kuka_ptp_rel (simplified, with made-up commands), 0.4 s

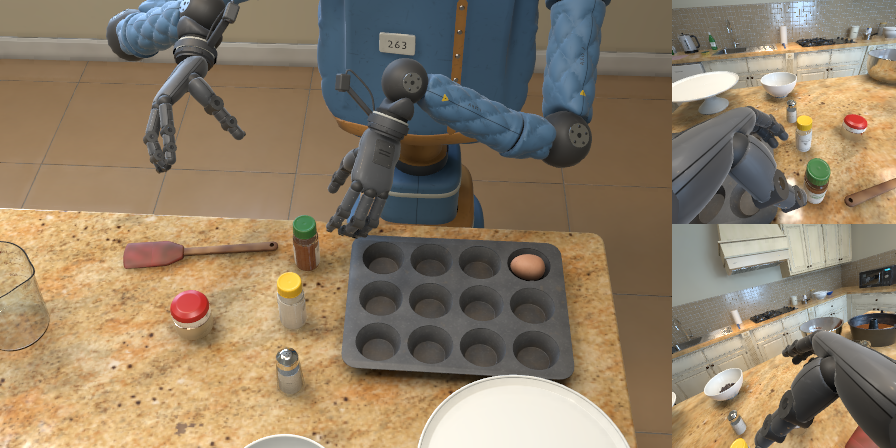R joints 25 63 -1 141 -144 80 -74, 491 -326 1205, 65 48 -60, 67 -73 14, 96, tips 17 -13 122, 29 106 124, 6 107 125, -18 107 121. L joints 57 1 -64 107 16 -93 96, 467 -135 1059, 9 -53 -84, -99 -16 0, 70, tips 17 -3 123, 28 -90 124, 6 -90 125, -16 -90 121. Torso joints 414. Camera 1362 -27 2033, -66 -8 -75, -9 100 -3

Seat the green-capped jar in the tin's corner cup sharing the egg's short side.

R: PTP_REL {A1 -0.09, A2 0.01, A3 0.08, A4 -0.03, A5 0.02, A6 -0.05, A7 -0.02}
L: PTP_REL {A1 -0.35, A2 -0.70, A3 -0.58, A4 -0.61, A5 -0.74, A6 0.22, A7 0.32}
L: GRIP(69.5)
L: SET_thumb({thumb_x -0.1, thumb_y -1.4, thumb_z 0.2})
L: SET_index({index_x 0.2, index_y 1.1, index_z 0.0})
